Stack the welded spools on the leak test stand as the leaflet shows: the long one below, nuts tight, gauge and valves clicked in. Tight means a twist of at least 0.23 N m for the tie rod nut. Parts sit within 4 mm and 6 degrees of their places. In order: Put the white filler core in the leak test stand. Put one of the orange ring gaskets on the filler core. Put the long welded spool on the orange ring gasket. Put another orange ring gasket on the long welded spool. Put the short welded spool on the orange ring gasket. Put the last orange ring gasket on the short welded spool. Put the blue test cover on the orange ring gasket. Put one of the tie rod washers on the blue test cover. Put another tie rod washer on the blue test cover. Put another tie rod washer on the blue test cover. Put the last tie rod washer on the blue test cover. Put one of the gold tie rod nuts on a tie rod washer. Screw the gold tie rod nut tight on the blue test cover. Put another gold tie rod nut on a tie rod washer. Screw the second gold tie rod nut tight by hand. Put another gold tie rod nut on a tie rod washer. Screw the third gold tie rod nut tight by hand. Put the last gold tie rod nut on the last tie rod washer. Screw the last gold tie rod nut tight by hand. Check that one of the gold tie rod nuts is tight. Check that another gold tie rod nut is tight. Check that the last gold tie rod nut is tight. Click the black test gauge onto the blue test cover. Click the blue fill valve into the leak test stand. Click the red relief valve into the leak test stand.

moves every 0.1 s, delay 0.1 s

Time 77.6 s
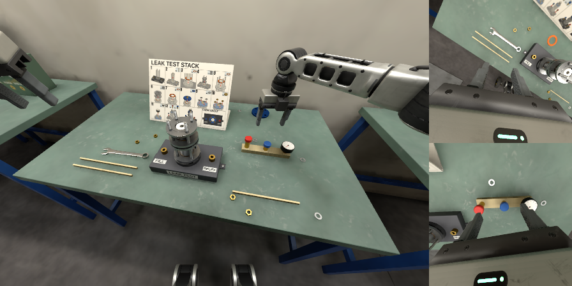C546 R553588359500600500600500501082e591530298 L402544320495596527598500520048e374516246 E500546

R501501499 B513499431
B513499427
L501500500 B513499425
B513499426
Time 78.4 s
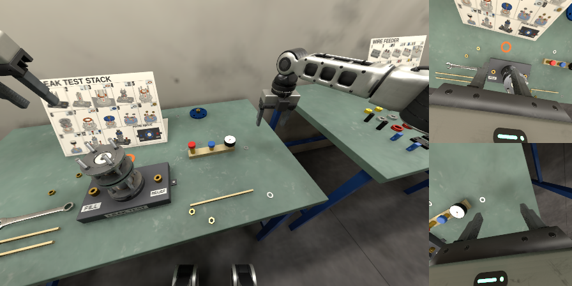C546 R553588359499600500600501501082e593530296 L402544320495596526598500520048e374516249 E500546

R499499500 B507500458
R499499500 B505500470
L499500499 B503500482
R499500500
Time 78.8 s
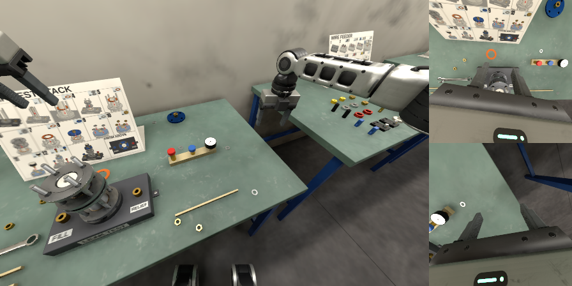C546 R552588359499600500600501501082e591530297 L402544320495596526598500520048e373516246 E500546

R499500500 L499499498 B500500504
R499500500 B500500513
L500500500 B500500521
R499500501 B500500529
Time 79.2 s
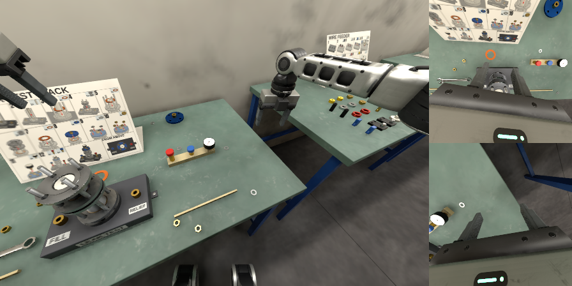C546 R552588359500600500600500501082e591530298 L402544320495596527598500520048e373516245 E500546

L499500500 B500500537
L499500499 B500500544
L499500499500499500500 B500500550
R499500500 B500500557
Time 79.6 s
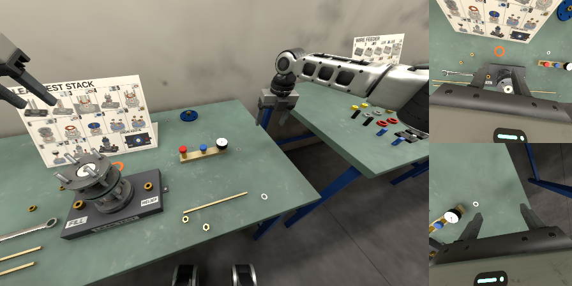C546 R552588359500600500600500501082e591530298 L402544320495596527598500520048e373516245 E500546

B500500563
B500500567
B500500571
B500500575
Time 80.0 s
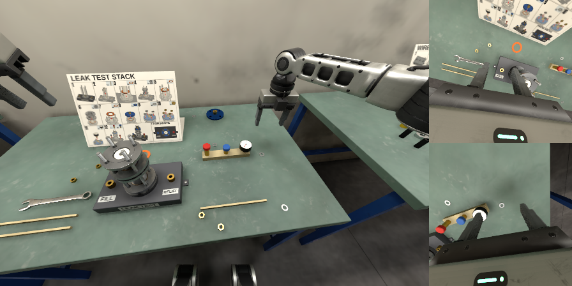C546 R552588359500600500600500501082e590530298 L401544320495596527598500521048e373516245 E500546

B500500578
B500500580
L499500499 B500500581
B500500581
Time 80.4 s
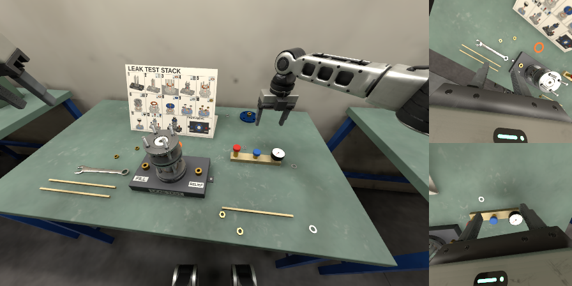C546 R552588359500600500600500501082e588530301 L401544320495596527598500521048e372517241 E500546

L500500500 B500500580
B500500578
B500500576
B500500572
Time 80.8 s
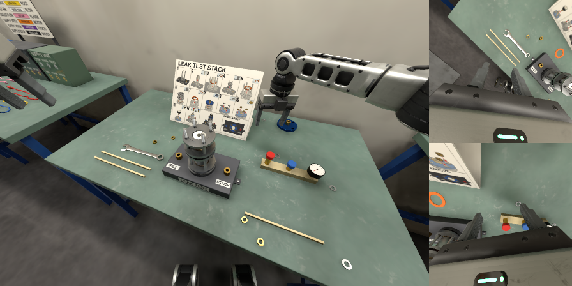C546 R552588359500600500600500501082e588530301 L401544320495596527598500521048e373517241 E500546

B500500568
B500500563
L501500500 B500499558
B500500552
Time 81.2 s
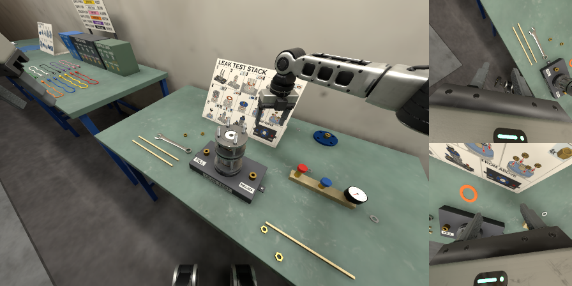C546 R552588359500600500600500501082e589530300 L401544320495596527598500521048e373517242 E500546

B500500545
L500500501 B500500538
R501500500 B500500530
B500500522
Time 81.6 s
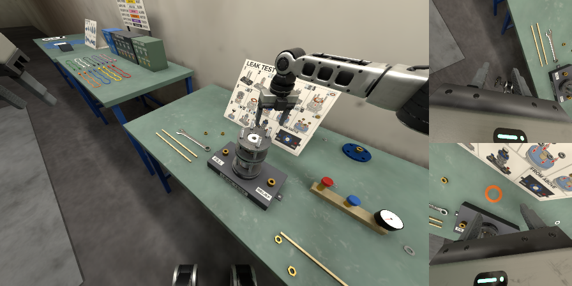C546 R552588359500600500600500501082e590530299 L402544320495596527598500521048e373516244 E500546

B500500514
R501500499 L501500501
hold
hold
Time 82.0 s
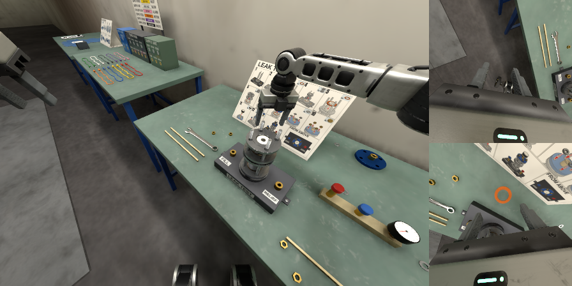C546 R552588359500600500600500501082e591530298 L402544320495596527598500521048e374516246 E500546

hold
hold
R501512499
R503526499
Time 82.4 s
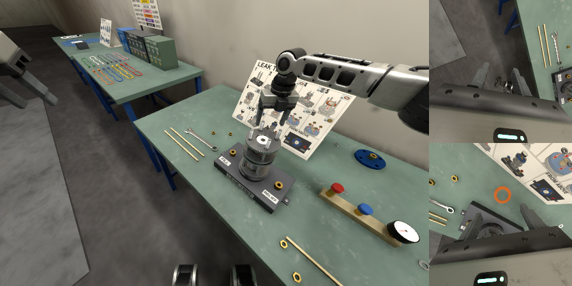C546 R552590359500600500600500501082e591531298 L402544320494596527598500521048e374516246 E500546

R504542499500501500500
R504552498
R503545498
R502529499501501500500
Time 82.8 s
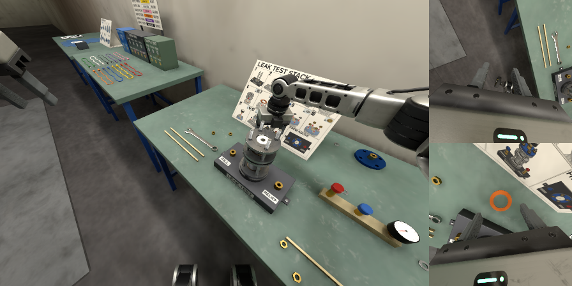C546 R554610358500600499600500500082e591541297 L402544320494596527598500521048e373516246 E500546

R500514500
hold
R500500500
hold
hold
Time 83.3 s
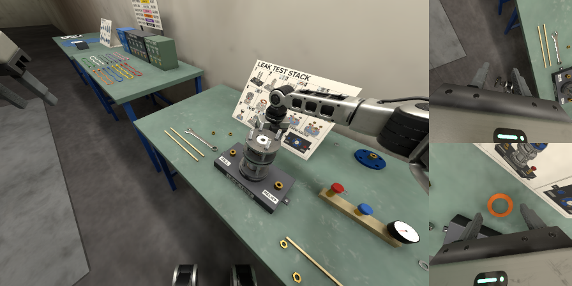C546 R554614358500600500600500499082e590543297 L402544320494596527598500521048e373516246 E500546

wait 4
R501500500
Re499496502
hold
hold
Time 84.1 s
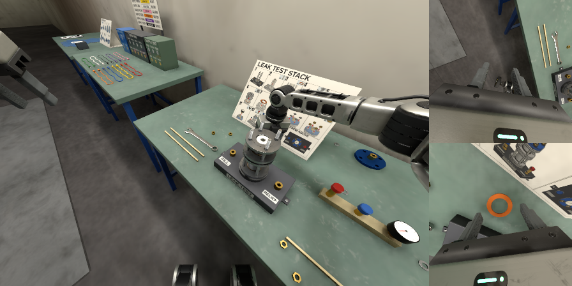C546 R554613358500600500600500499082e590542297 L402544320494596527598500521048e373516246 E500546

hold
R499506500
R499511500
R499516500499499499500
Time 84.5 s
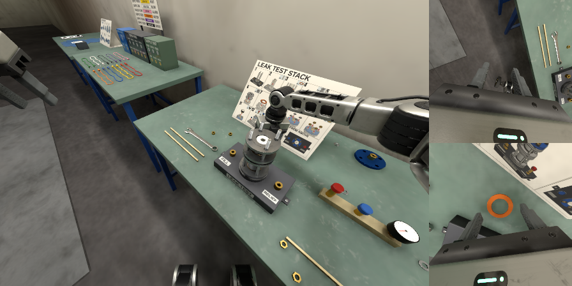C546 R554615358500600500600500499082e590542298 L402544320494596527598500521048e373516246 E500546

R499518500
R499513500500500500500
R501507500
hold
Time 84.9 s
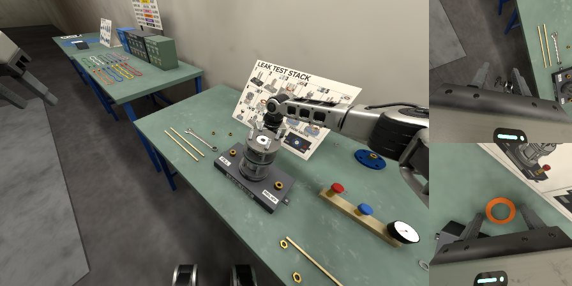C546 R554621358500600499600500500082e588546298 L402544320494596527598500521048e373516246 E500546

R500501500
R500501500500500500478
hold
hold
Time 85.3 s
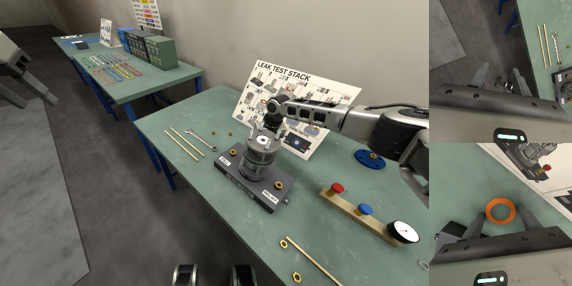C546 R554621358500600500600500500063e588546298 L402544320494596527598500521048e373516246 E500546

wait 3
R500496500
R500488500500501500500
R499472500500504500500
R498458499500508500500
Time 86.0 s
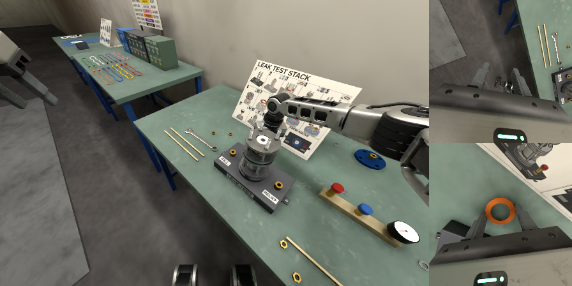C546 R554619358500600500600500499063e589545298 L402544320494596527598500521048e373516246 E500546

R497445497500512500500e509472499
R497438495500515500500e508469499
R495435493500516500500e506470497 Le500499500
R494435491500516500500e505471496
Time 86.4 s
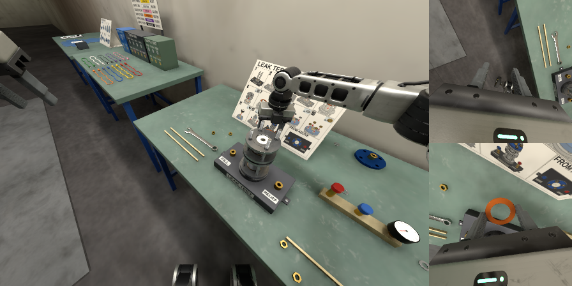C546 R553596357500600500598500482063e593534297 L402544320494596527598500521048e373516246 E500546

R493436487499516500500e502471497
R491438483499516500500e502471495
R488444475500516500500
R484454466499517500500
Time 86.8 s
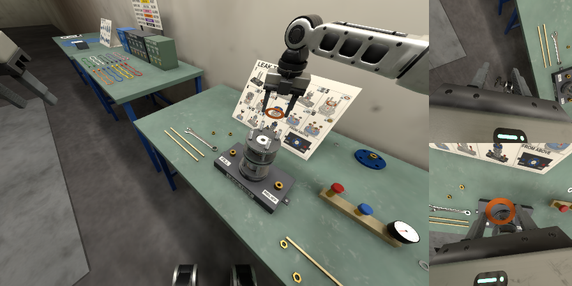C546 R550568351500600500591500458063e595521295 L402544320494596527598500521048e373516246 E500546

R479473457499517500500
R475493453500516499500
R475511458500513500500e505499496
R478521467499510501500
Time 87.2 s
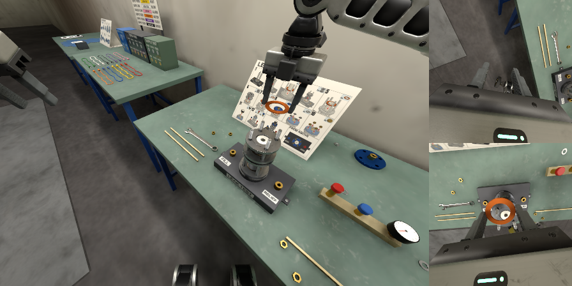C546 R541555333501600501577500437063e598515291 L402544320494596527598500521048e373516246 E500546

R487520480499506500500
R494513492499503500500
R497506498
hold
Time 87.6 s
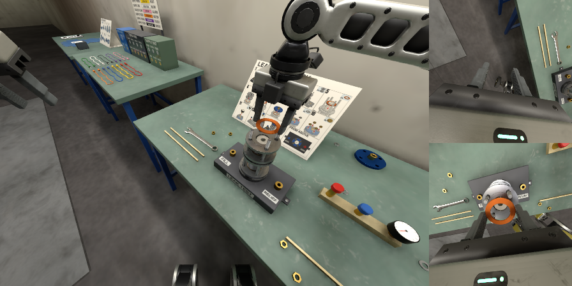C546 R535562324501600501570500429063e599516291 L402544320495596527598500521048e373516246 E500546

hold
hold
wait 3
R500504500
R500507500
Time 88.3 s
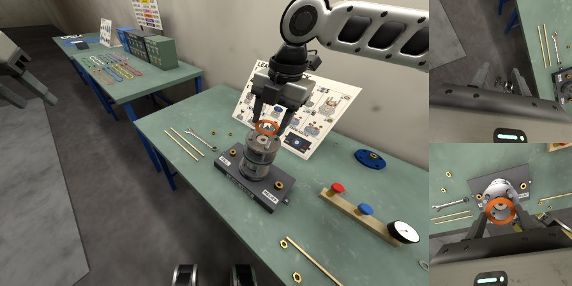C546 R535563323500600500570500429063e599517291 L402544320494596527598500521048e373516246 E500546

R500508500
R500510500
R500516500
R500520500
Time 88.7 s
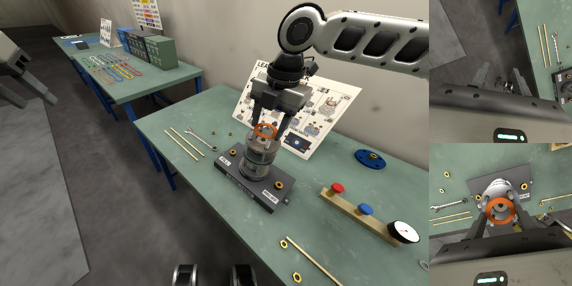C546 R535566323500600500570500429063e599518292 L402544320494596527598500521048e373516246 E500546

R500516499
R500511500
R500505500
hold
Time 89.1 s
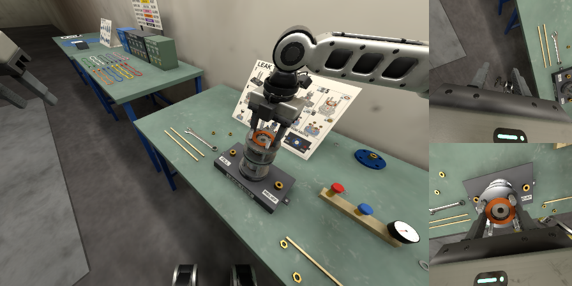C546 R535573323500600500570500429063e599522292 L402544320494596527598500521048e373516246 E500546

hold
R500500500500500500512
hold
hold
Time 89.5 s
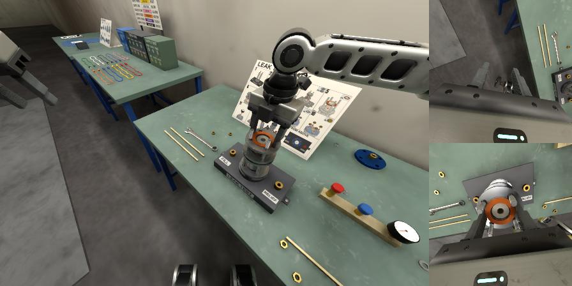C546 R535574323500600500570500429075e599522292 L402544320494596527598500521048e373516246 E500546

hold
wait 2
R500494500
R501486500
R502474501e501487497
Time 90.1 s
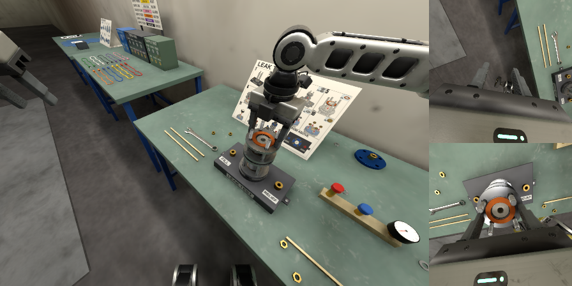C546 R535572323500600500570500429075e599521292 L402544320494596527598500521048e373516246 E500546

R505465501e500482496
R517462500e508484490
R532465501501500499535e517488483
R548478500503500497500e526495475
